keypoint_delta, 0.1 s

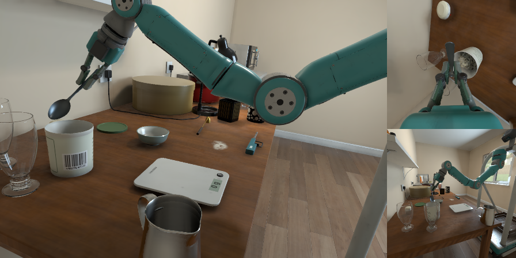R -276 118 661, -54 83 11, 84 54 2, 9. Camera 351, 3 32 95, 100 -9 0

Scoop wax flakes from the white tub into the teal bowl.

R501501500507504502492494502
